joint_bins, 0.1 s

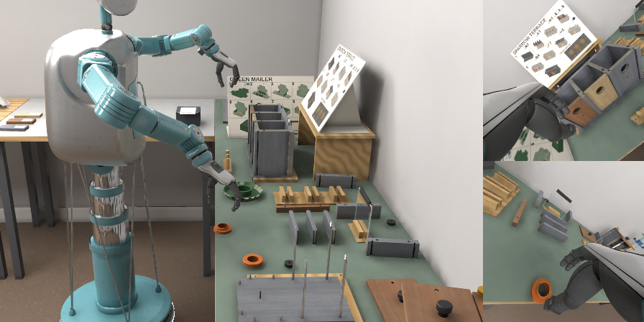R joints 85 71 -116 116 27 -62 102, 434 -390 91, 1 -1 -100, 87 -49 1, 69, tips 15 5 125, 24 89 126, 7 89 125. L joints 69 70 -53 125 62 -81 50, 458 308 302, 0 0 -100, -100 0 0, 22, tips 15 -28 125, 21 -65 126, 4 -65 126. Torso joints 382. Base. Camera 420 -1833 788, 4 93 -36, 100 -4 2

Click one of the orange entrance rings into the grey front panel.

129 129 126 128 128 129 128 184 128 128 128 128 128 128 128 128 128 128 128 128 128 128 128 128 58 128 128 128 128 128 128 128 128 128 128 128 128 128
